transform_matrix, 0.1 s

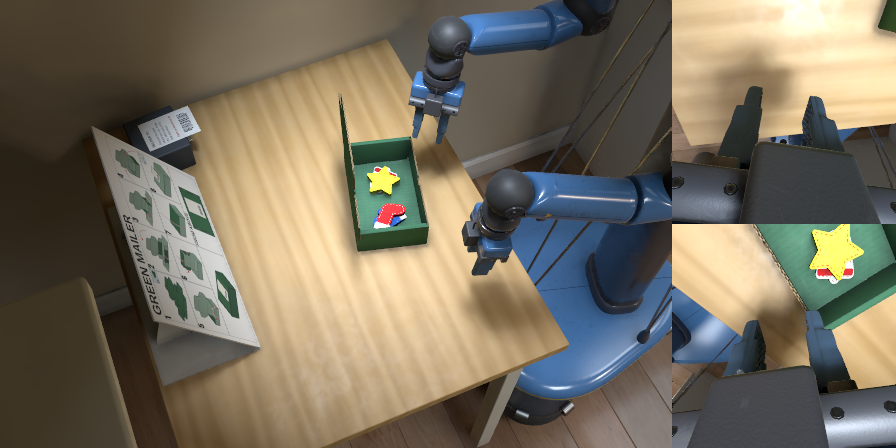R 402 -68 145, 13 19 -97, 93 -37 5, 36. L 355 216 133, 10 -2 -99, -1 -100 2, 36. Base. Camera 646 900 1468, -3 -51 -86, -99 10 -3
right matrix: 0.351 0.927 0.134 0.402 0.908 -0.372 0.192 -0.068 0.228 0.054 -0.972 0.145; gripper: 0.036
left matrix: 0.995 -0.013 0.099 0.355 -0.011 -1.000 -0.022 0.216 0.100 0.020 -0.995 0.133; gripper: 0.036
base: 0.000 0.000 0.000

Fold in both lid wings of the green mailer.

right matrix: 0.257 0.956 0.139 0.442 0.940 -0.280 0.193 -0.115 0.223 0.081 -0.971 0.155
left matrix: 0.946 -0.297 0.132 0.394 -0.293 -0.955 -0.050 0.209 0.141 0.009 -0.990 0.141
